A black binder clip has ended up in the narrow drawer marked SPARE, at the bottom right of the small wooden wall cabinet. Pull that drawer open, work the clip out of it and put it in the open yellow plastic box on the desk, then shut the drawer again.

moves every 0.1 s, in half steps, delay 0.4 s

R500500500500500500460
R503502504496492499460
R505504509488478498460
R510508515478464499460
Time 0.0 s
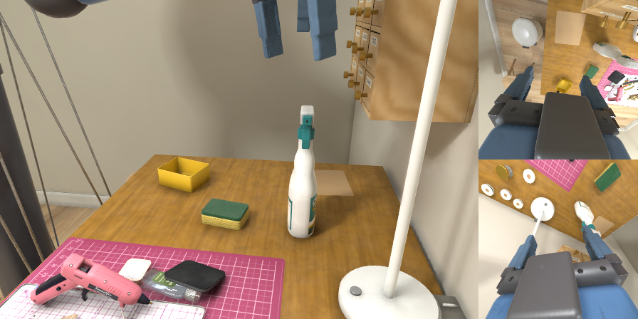C524 R518516367517599502451507587094e436490382 L539514473500600500481500402094e465481488

R515510520471454498469
R517512522467448497500
R520512523467446495500
R522512523467444497500 L498498500
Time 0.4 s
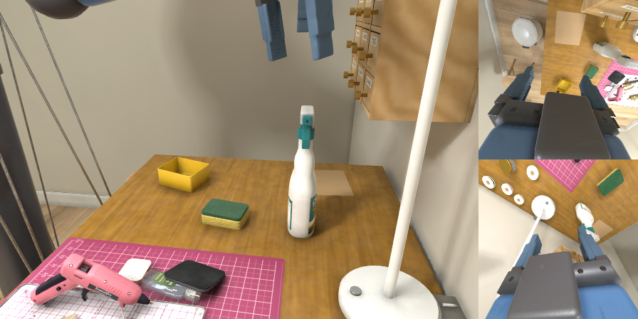C524 R519517368518598497441513580067e436490383 L539514473500600500481500402094e465480488

R520512523465444497500
R522512525465446495500
R522512527467446497500
R522512527467444497500
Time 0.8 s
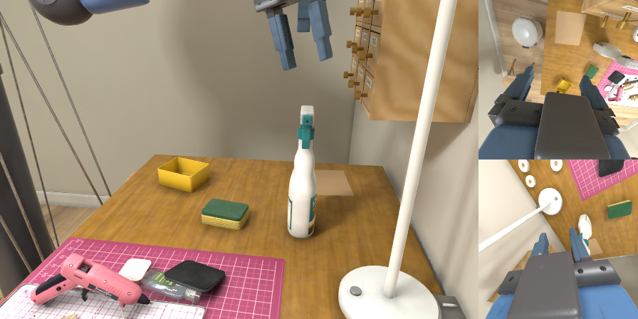C524 R523519373523596483418529550044e435493390 L539514473500600500481500402094e465480488

R523512529467444497500
R524512529467446497500
R525512531467446495500
R523512531467444495500
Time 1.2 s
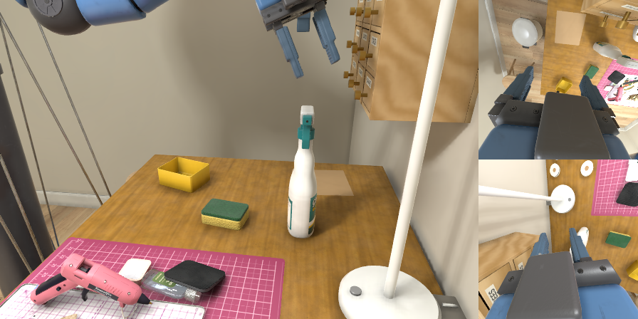C524 R528522379537588471408538496044e431496396 L539514473500600500481500402094e465481488

R523512533467444497500
R525512535467444497500
R523514535467444497500
R523512535467446497500
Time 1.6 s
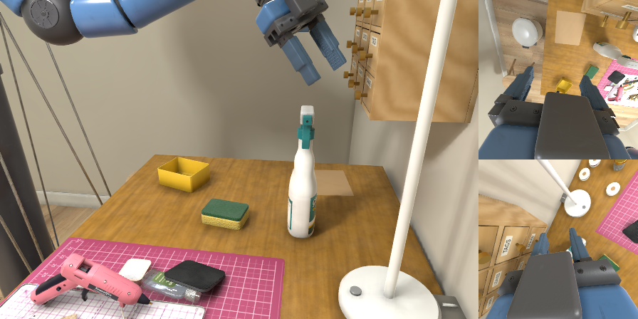C524 R534526386553579468421533449044e426501399 L539514473500600500481500402094e465481488

R521514535467448497500
R519512530473458496500
R513506522481468497500
R506504513490480499500
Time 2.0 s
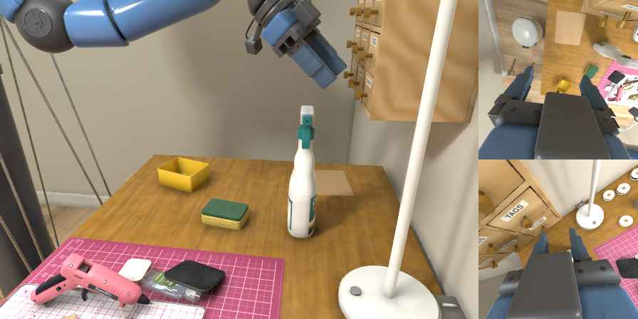C524 R539528392566571474447519417044e422504401 L539514473500600500481500402094e465481488

hold
hold
R500498498
hold
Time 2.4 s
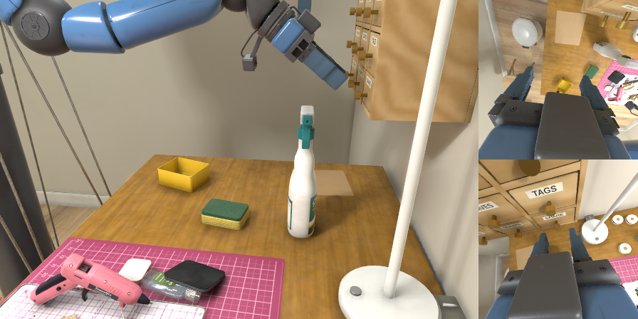C524 R543531399575564484479500402044e420505401 L539514473500600500481500402094e465481488

hold
R500498500
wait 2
R500500500
R510508499
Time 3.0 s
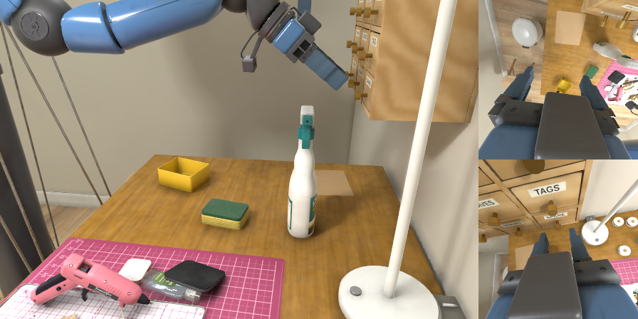C524 R543531399575564485480500402044e420505401 L539514473500600500481500402094e465481488

R521518495
R527524494
R527524494
R525520494
R518516495
R508508499
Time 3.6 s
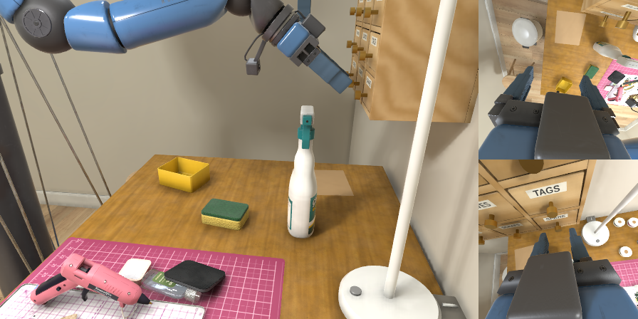C524 R545532399575564485480500402044e422503401 L539514473500600500481500402094e465481488

R502502500
hold
hold
R498500500500500500460
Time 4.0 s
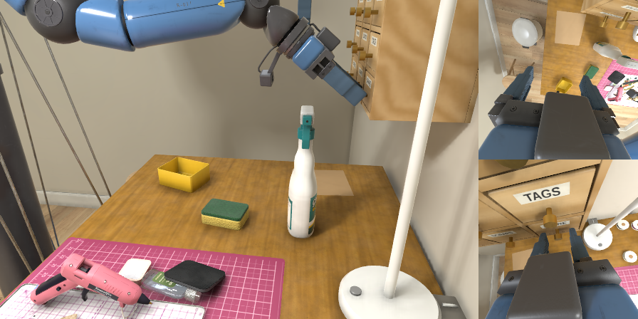C524 R551538398575564485480500402044e427500401 L539514473500600500481500402094e465481488

R498500500500500500460
R500498500500500500460
R500498500
R500498500500500500472
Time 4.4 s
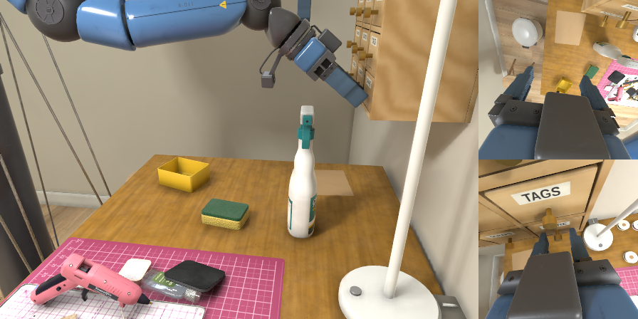C524 R552538398575564485480500402044e428499401 L539514473500600500481500402094e465481488

hold
R494500501
R476500504
R453500509
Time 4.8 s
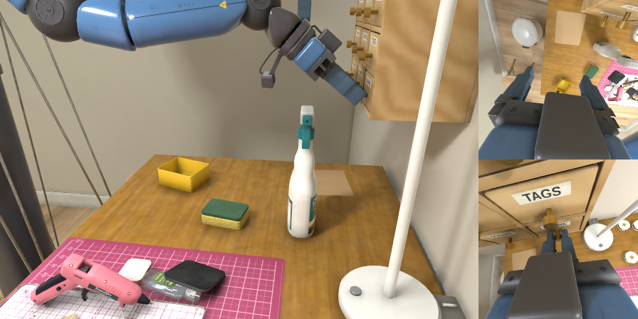C524 R552538398575564485480500402016e428499401 L539514473500600500481500402094e465481488

R437500511
R429500513
R429500513
R433500512
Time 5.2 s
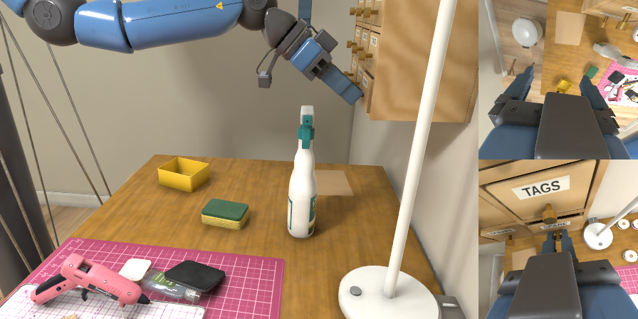C524 R549538398575564485480500402015e426501401 L540514473499600500481500402094e465481488

R441500511
R453500509
R472500504
hold
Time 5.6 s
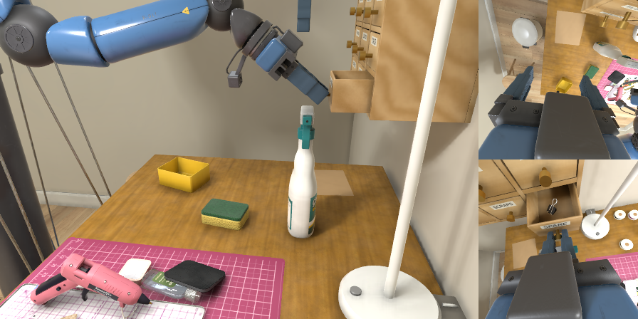C524 R534538401575564485480500402015e413509401 L539514473500600500481500402094e465481488

hold
hold
R498500498500498500513
hold
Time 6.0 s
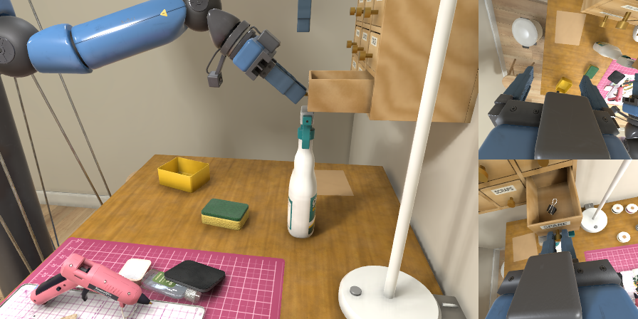C524 R527538403575564485480500402015e404513401 L539514473500600500481500402094e465480488

hold
hold
R494488501
R486466504501500504500
R492446503502500512500
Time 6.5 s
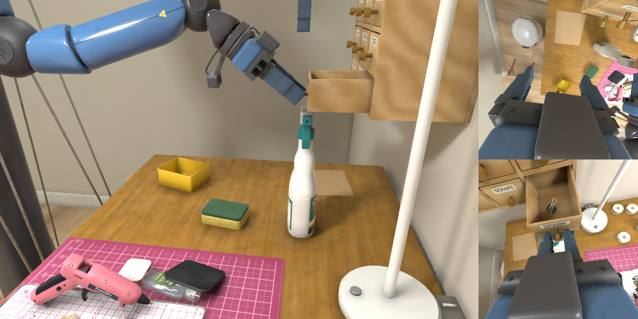C524 R526538403575564486481500402029e404513401 L539514473500600500481500402094e465481488

R510432501503500522500
R530436496504500530500
R549450491507500533500
R561466489507500535500
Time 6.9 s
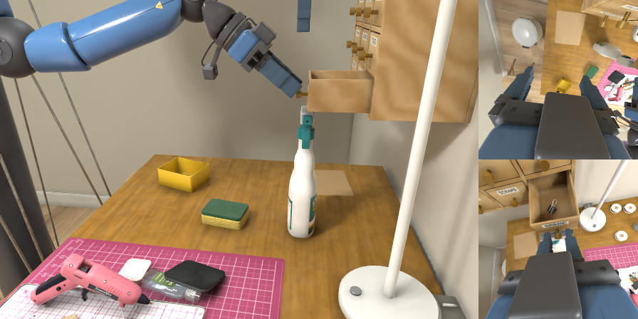C524 R524533403574566486481500402028e403513401 L539514473500600500481500402094e465481488

R567480486507500535500
R557488488506502529500
R541490490503500520500
R521492495502500512500
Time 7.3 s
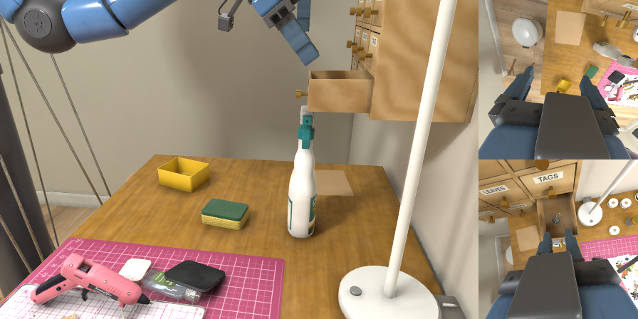C524 R532521402557581489481500402028e421504401 L539514473500600500481500402094e465481488

R506494499
hold
hold
hold
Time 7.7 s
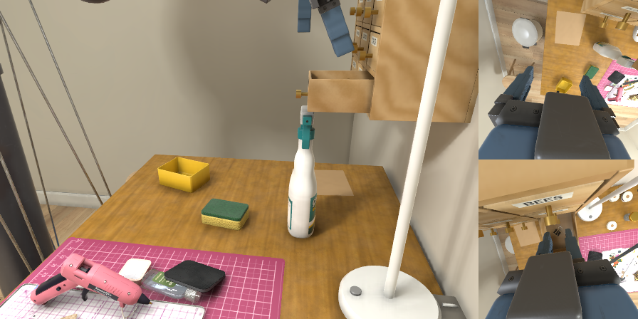C524 R543519399540591492481500402028e442485400 L540514473500600500481500402094e465481488

hold
hold
R500502502
hold
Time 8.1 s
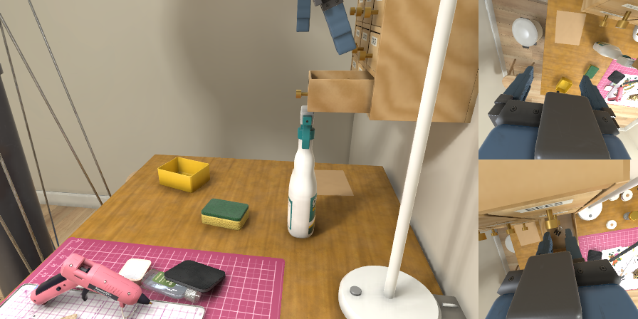C524 R544518399538592492481500402028e444483400 L539514473500600500481500402094e465481488

R500498500
hold
hold
R502520502501500504507
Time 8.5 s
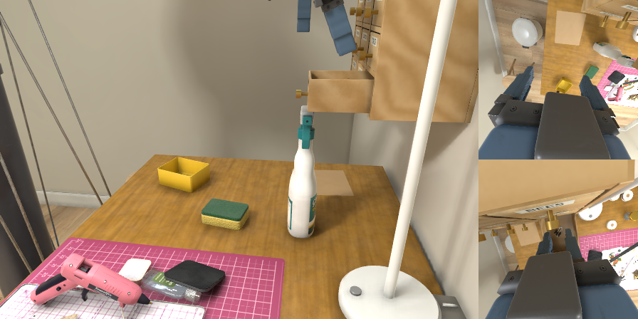C524 R544519399538592492481500402028e444483400 L539514473500600500481500402094e465481488

R505540505501500506500
R505550505503500506500
R505552505503500506500
R506548501501500504500
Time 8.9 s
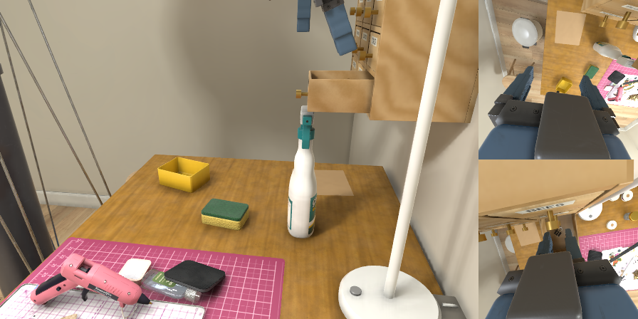C524 R545519399538592492481500402028e444482400 L539514473500600500481500402094e465481488

R504552501
R502564500
R514554496 L514508498
R514530498
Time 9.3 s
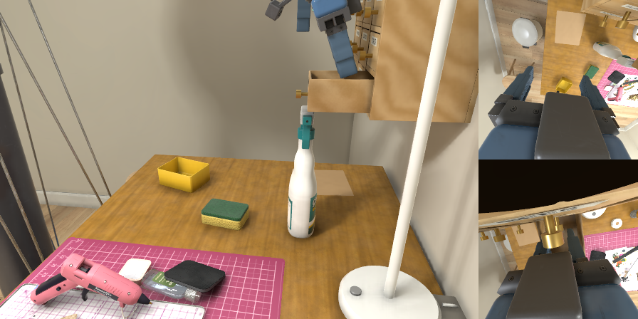C524 R546528400535593493480500402035e446480400 L539514473500600500481500402094e465481488

R504522499
R494506501 L492494501
hold
hold
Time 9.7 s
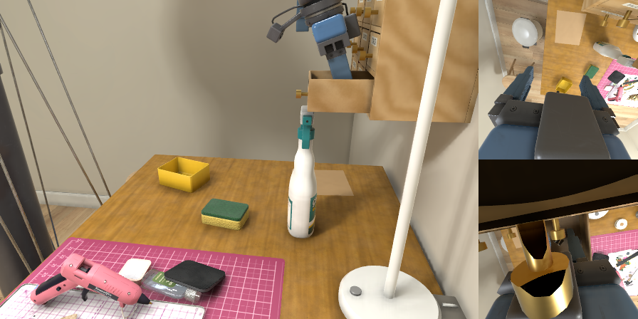C524 R547538400534594493481500402035e447478400 L540514473500600500481500402094e465481488

hold
R504504499500500500495
L502502500
hold
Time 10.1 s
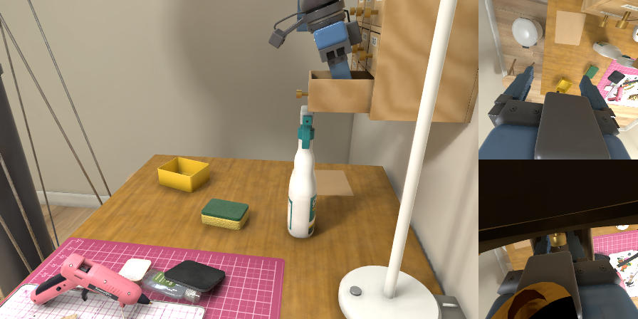C524 R547540400534594493481500402035e448476400 L539514473500600500481500402094e465480488

hold
R498502498500500500495
hold
R498504500500500502495 L502500500
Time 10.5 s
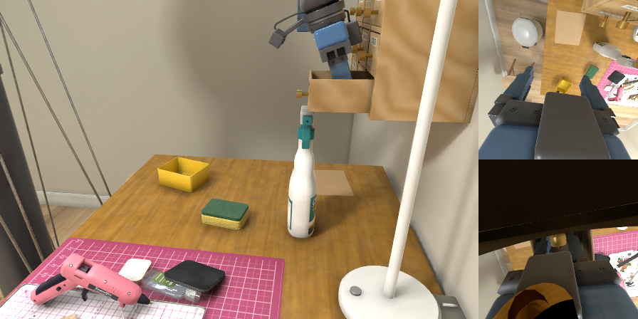C524 R547540400534594493481500402033e448477400 L539514473500600500481500402094e465480488

hold
R500502500500500500495
hold
R500502500500500500495
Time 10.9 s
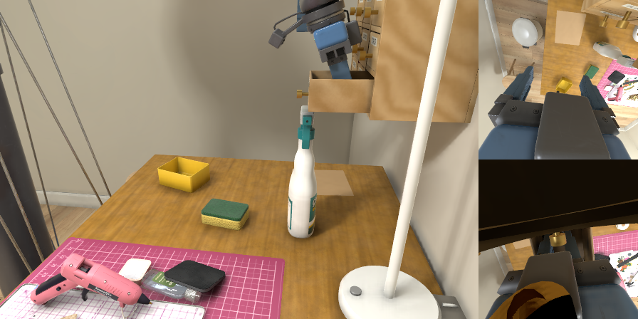C524 R547540400534594493481500402021e448477400 L539514473500600500481500402094e465481488

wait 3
R494480501
R486456502
R482438505500500498500
R481432505499500494500
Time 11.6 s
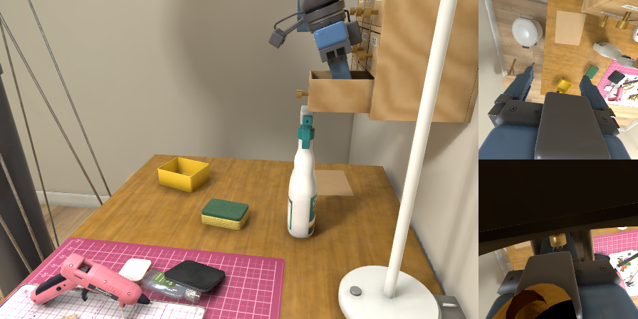C524 R547540400534594493481500402019e448476400 L539514473500600500481500402094e465480488

R484440502497500492500
R490454501497500490500
R496474501
R498492500500500498500
